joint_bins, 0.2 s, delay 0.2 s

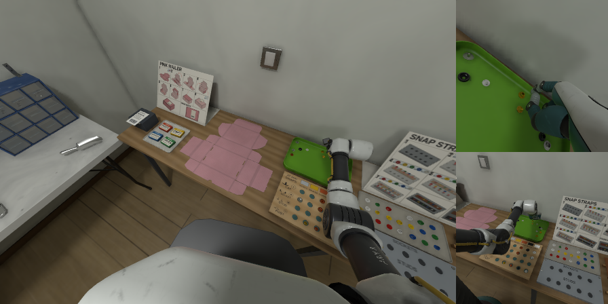R joints 35 17 57 8 -56 9, 612 -409 845, 0 1 -100, 96 -29 -1, 0, tips 33 78 95, 29 110 121, 5 40 64, -10 38 59, -22 38 55. Torso joints 404. Base. Camera 70 11 1498, 58 13 -80, 20 -98 -1

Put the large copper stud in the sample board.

129 126 121 126 134 128 0 128 128 128 128 128 128 128 128 128 128 128 128 128 128 128 128 128 128 128
